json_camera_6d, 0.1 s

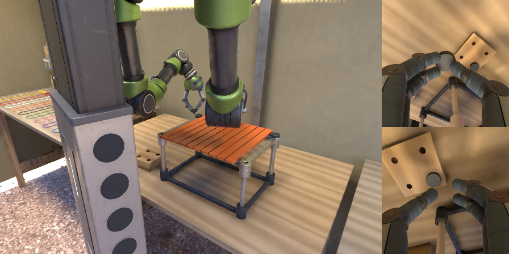R 126 31 1147, 1 93 37, 63 28 -72, 19, tips 0 -19 145, 12 17 147, -12 17 147. L 14 -96 1217, 1 92 39, 99 4 -14, 12, tips 0 14 144, 12 -15 146, -12 -14 146. Base. Camera 557, -1 -92 -38
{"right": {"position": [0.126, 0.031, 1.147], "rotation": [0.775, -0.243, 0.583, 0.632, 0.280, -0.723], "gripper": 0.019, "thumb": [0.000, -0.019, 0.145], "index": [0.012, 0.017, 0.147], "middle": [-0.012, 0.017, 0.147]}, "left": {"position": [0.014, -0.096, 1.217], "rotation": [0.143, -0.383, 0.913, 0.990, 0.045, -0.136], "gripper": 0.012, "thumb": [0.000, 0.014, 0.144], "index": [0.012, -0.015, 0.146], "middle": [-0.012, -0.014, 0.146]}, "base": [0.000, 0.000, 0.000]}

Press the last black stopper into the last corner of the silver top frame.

{"right": {"position": [0.109, 0.044, 1.168], "rotation": [0.747, -0.259, 0.612, 0.665, 0.279, -0.693], "gripper": 0.019, "thumb": [0.000, -0.019, 0.145], "index": [0.012, 0.017, 0.146], "middle": [-0.012, 0.017, 0.146]}, "left": {"position": [0.008, -0.102, 1.215], "rotation": [0.168, -0.377, 0.911, 0.986, 0.057, -0.159], "gripper": 0.000, "thumb": [0.000, 0.002, 0.139], "index": [0.012, -0.005, 0.142], "middle": [-0.012, -0.004, 0.142]}, "base": [0.000, 0.000, 0.000]}
